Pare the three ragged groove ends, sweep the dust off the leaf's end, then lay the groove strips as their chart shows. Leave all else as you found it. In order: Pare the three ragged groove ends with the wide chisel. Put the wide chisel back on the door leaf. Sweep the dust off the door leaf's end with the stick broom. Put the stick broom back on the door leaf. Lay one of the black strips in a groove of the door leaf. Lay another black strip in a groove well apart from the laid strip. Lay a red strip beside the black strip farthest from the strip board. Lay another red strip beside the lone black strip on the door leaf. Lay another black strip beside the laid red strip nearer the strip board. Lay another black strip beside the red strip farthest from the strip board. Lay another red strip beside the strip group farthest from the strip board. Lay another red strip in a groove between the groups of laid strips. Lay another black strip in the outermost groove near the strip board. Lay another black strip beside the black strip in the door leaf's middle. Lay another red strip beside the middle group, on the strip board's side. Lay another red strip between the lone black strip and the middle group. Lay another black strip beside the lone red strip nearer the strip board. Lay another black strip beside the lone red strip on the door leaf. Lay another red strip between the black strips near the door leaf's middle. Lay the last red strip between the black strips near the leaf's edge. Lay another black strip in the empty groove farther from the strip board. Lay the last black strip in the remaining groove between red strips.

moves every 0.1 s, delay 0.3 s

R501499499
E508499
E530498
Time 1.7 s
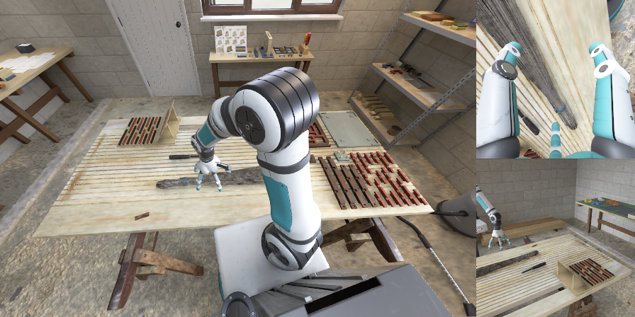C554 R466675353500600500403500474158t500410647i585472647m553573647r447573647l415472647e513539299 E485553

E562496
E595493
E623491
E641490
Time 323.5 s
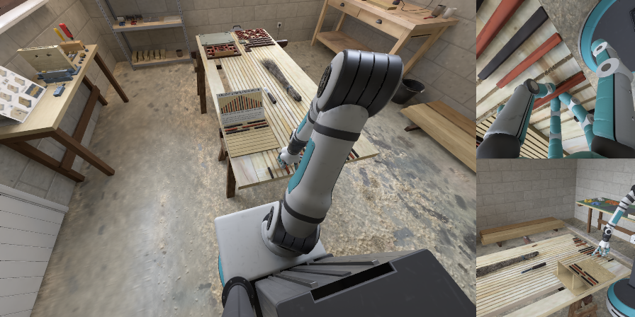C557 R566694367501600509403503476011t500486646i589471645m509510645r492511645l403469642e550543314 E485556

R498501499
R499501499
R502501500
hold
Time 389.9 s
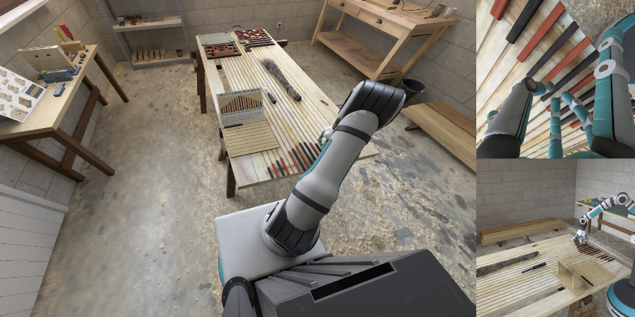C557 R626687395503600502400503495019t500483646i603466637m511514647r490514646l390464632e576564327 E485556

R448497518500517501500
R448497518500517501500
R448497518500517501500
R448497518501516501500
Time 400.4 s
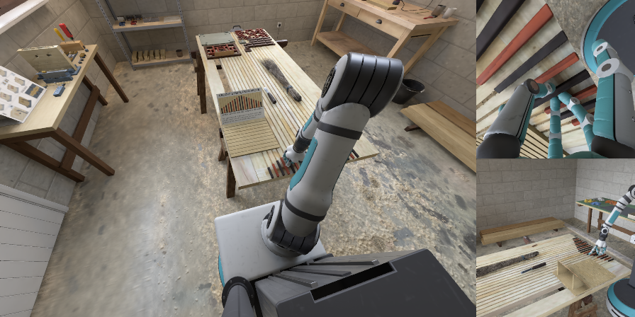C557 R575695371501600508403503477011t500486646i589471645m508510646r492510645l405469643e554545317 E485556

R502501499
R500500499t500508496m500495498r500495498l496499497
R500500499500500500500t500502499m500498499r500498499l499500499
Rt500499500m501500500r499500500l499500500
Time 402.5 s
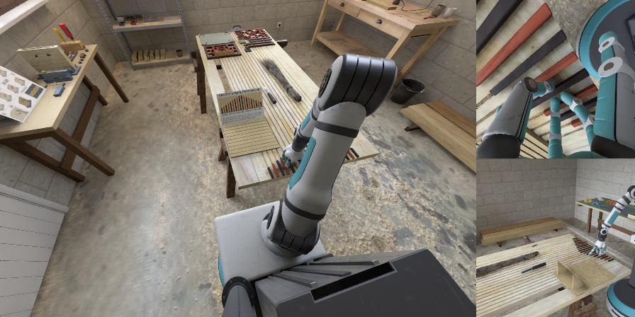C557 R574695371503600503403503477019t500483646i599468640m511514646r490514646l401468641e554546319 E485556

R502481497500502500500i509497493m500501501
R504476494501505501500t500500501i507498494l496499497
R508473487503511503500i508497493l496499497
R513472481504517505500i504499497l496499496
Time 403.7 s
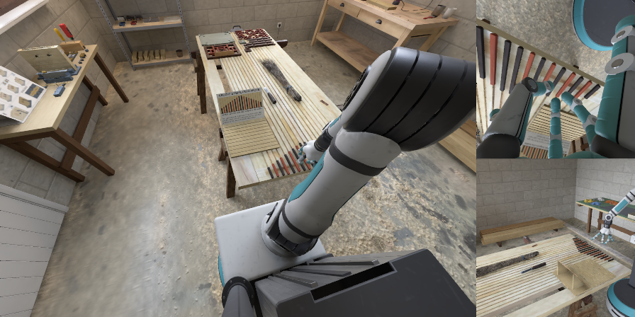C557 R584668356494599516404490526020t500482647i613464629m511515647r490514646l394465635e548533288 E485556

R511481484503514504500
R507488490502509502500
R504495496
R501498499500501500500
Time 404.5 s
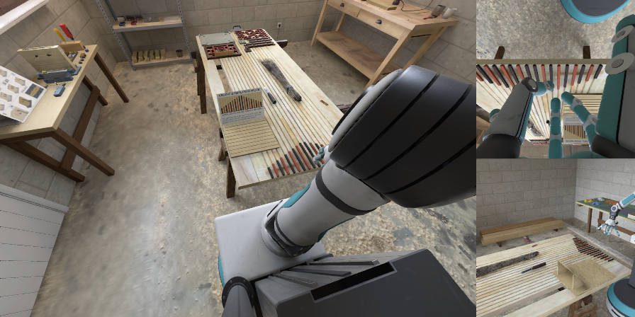C557 R593653344493596529424476561020t500482647i613463629m511515647r490514646l393465635e537531273 E485556

hold
R501501501
hold
R500500500
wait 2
R500498500t500497500m502502500r498503501
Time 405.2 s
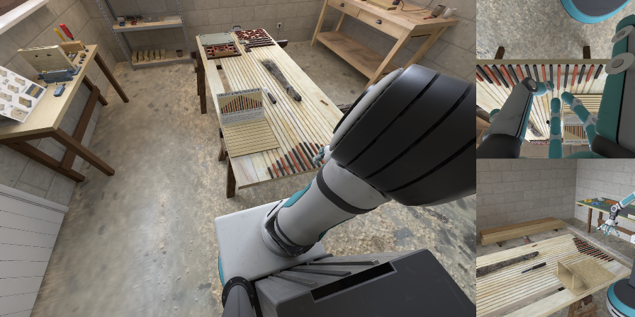C557 R593653344493596528424476561020t500482647i613463629m511515647r490514646l393465635e538531274 E485556

R500497500t500493500m504505500r496506501
R500494500t500490500m506508500r494508501
R500492500t500489500m507509500r493509500
R501490500t500489500m507509500r493509500
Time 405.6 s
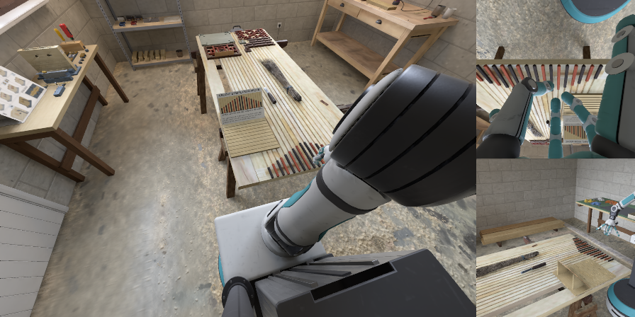C557 R593653344493596528424477561021t500481647i613463629m511515647r489515646l393465635e537531273 E485556

R501489500t500490500m507509500r493509500
R500490500
R500491500
R500493500
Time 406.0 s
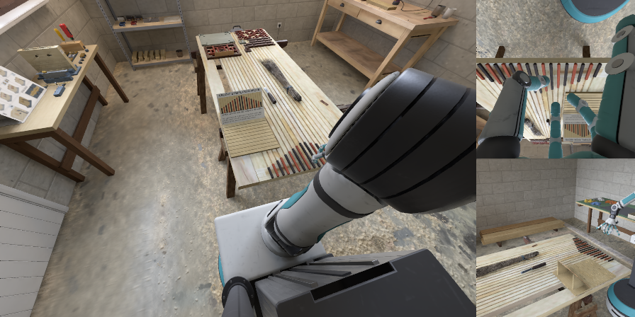C557 R593650344493596529424477561046t500468647i613463629m518525647r482525647l393465635e536531272 E485556

R500496500
hold
hold
hold
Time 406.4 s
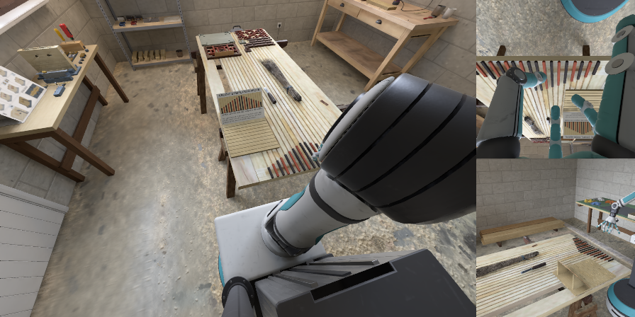C557 R593646344493596529424477561060t500462647i613463629m523531647r477531647l393465635e534531270 E485556

hold
hold
hold
hold
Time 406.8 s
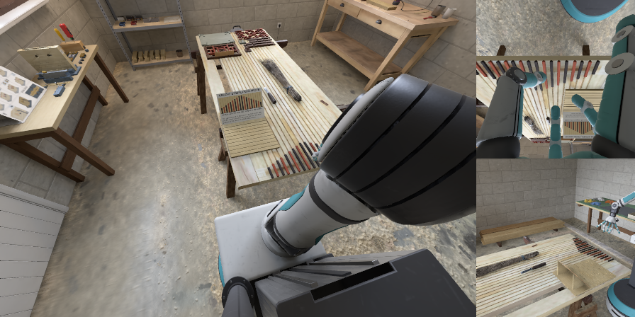C557 R593646344493596528424477561061t500462647i613463629m523531647r477531647l393465635e534531270 E485556

hold
hold
hold
hold
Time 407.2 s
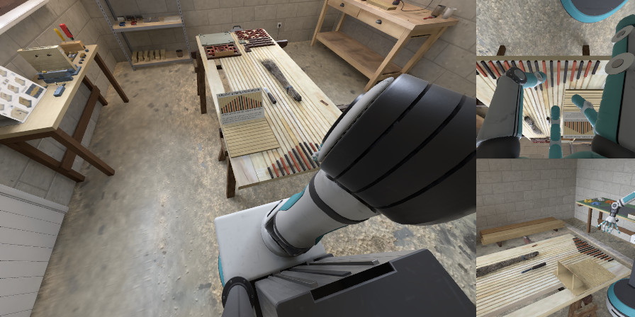C557 R593646344493596528424477561061t500462647i613463629m523531647r477531647l393465635e534531270 E485556

done
